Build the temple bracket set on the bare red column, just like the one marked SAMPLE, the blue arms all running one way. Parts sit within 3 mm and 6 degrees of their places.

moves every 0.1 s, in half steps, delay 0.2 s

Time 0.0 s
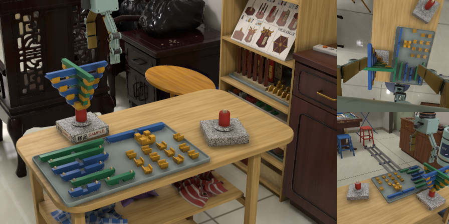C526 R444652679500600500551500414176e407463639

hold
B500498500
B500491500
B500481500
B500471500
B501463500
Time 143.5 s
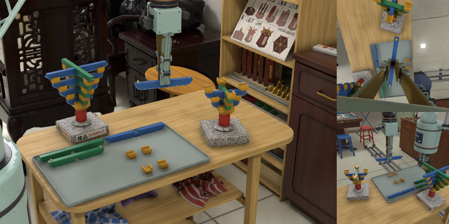C526 R501662661498600499528500404015e460493592

R604496550502508496500
R604500550504508498500
R604504550504508498500
R604506550504508496500
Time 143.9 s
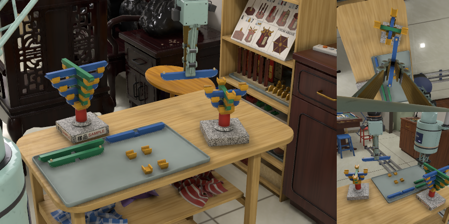C526 R520660670498600498523499403015e468501594

R599514548504506496500
R591518545504506496500
R570528535
R549534525
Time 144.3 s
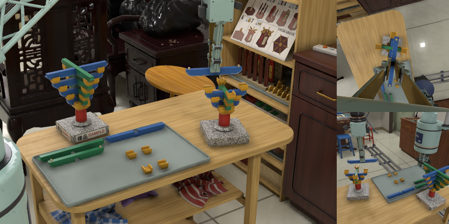C526 R543661681498600498517499402015e482521599

R526532513
R509524507
R498514502
hold
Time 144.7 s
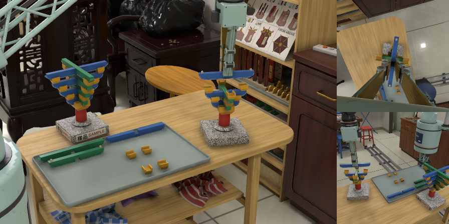C526 R550667684499600499517500401015e487530601

hold
hold
R500502500
hold
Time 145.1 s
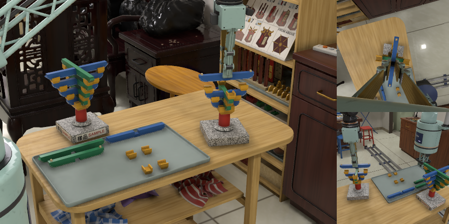C526 R550668684500600500517500401015e486529601

hold
hold
R500510500
R500520500
R500528500
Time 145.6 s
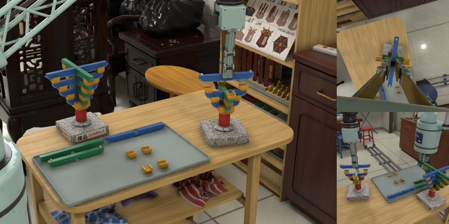C526 R550668684500600500517500401015e486529601

R500526500
R500520500
R498516500
R498508500
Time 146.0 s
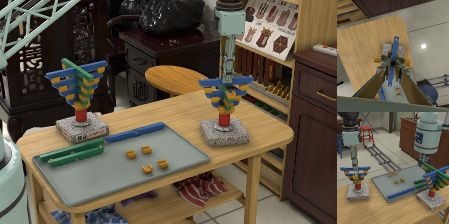C526 R550674684500600500517500401015e487533602

hold
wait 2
R500500500500500500510
R500500500500500500508
hold
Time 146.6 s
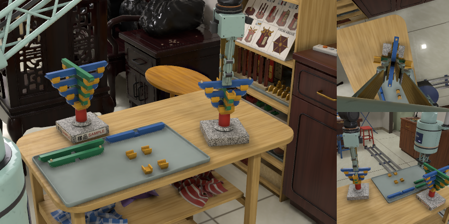C526 R550675684500600500517500401015e487533602

hold
R500498500
R500488500
R498474500
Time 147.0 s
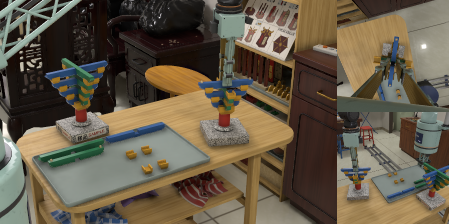C526 R550675684500600500517500401023e487533602

R485462495
R467460487
R437466476500498500500
R412478467500496500505
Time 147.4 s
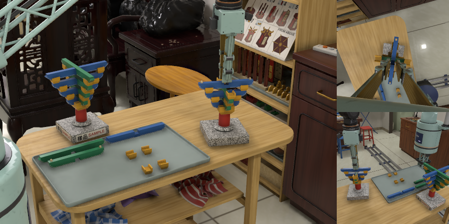C526 R548669683500600500517500401023e484526600

R395488461498494500500
R391494459498492502500
R391502459496492502500
R391510459496492502500
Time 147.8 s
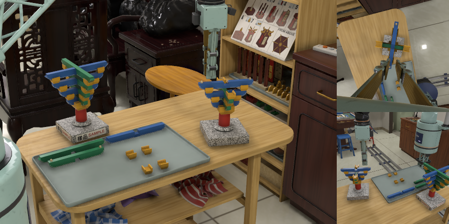C526 R532665678501600501519501402025e476512598

R391516461496492502500
R393522461496492504500
R395528459496492504500
R397532460496492504500
